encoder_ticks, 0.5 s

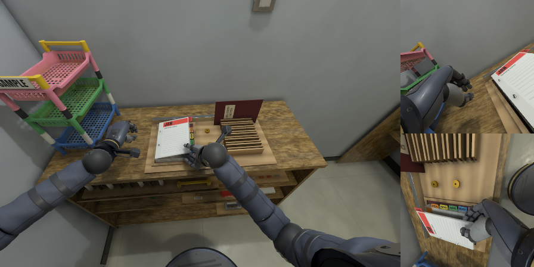R joints 14 9 -34 114 8 -83 168, 527 -16 75, 72 63 -31, -3 -41 -91, 17, tips 15 31 124, 21 62 125, 3 63 125, -12 64 121, -28 64 110. L joints 31 50 -52 110 -8 -42 75, 609 202 106, 55 -15 -82, -83 5 -56, 8, tips 15 -35 124, 21 -58 126, 4 -58 125, -12 -59 122, -28 -61 109. Torso joints 703. Base. Head -8 48. Camera 128 -10 612, 66 -9 -75, -13 -99 0
2210,2149,1657,3342,2134,1100,3955,17,15,31,124,21,62,125,3,63,125,-12,64,121,-28,64,110,2405,2621,1451,3301,1962,1567,2896,8,15,-35,124,21,-58,126,4,-58,125,-12,-59,122,-28,-61,109,703,0,0,2048,1961,2599

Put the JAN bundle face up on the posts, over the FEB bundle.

2257,2165,1652,3388,2168,912,3923,8,16,39,122,21,56,123,4,61,124,-12,57,121,-28,58,110,2406,2621,1451,3302,1962,1566,2896,8,15,-35,124,21,-57,125,4,-58,125,-12,-60,122,-28,-61,109,703,0,0,2048,1962,2597
